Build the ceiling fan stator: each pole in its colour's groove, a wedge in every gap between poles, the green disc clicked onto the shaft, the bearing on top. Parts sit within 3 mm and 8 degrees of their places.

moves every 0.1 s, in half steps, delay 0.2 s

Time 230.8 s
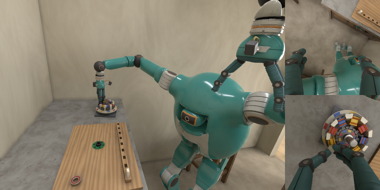C520 R433599481499600501556501417006t500489646i512508647m488516647e496531521 L571526336500600501440499580126t500575645i512426647m488426647e623504299

hold
R500500500t500501499i500499499
R500498500t500499500i500499500
R500484500t500498500i500501500m500502500
R502468499t500497500i500503500m500503500
R507458487500498500500t500496500i500504500m500505500
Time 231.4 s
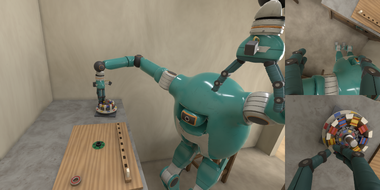C520 R433598481500600501556501417007t500488646i512509647m488516647e496531521 L571526336500600501440499580126t500575645i512426647m488426647e623504299

R515458467500494500500t500493500i500509500m500507500
R530472435500490500500i500508500m500503500
R541488408502486499500m500499500
R548498391502484499500
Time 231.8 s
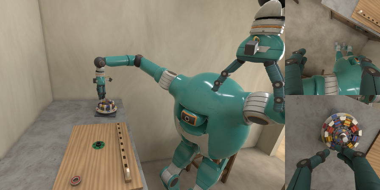C520 R435590478499600501558501418016t500484646i512513647m488520647e496530521 L571526336500600501440499580126t500575645i512426647m488426647e623504299

R552500386500484500500
R553502388499484498500
R553502388499484498500
R552500383499484498500e454482434
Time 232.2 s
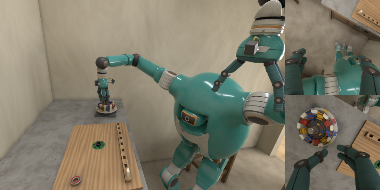C520 R445589456499600502567502425022t500480646i512519647m488520647e490529514 L571526336500600501440499580126t500575645i512426647m488426647e623504299

R552500383499484498500
R551498384500484500500
R553502385499484498500
R553502385499484498500
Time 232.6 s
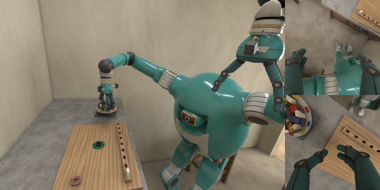C520 R456589431499600501575501434022t500480646i512519647m488519647e480525500 L571526336500600501440499580126t500575645i512426647m488426647e623504299

R553500385499482498500e470484393
R553500385497482500500e479482388
R552500386498484501500e486488388
R550500387500484500500e494494384
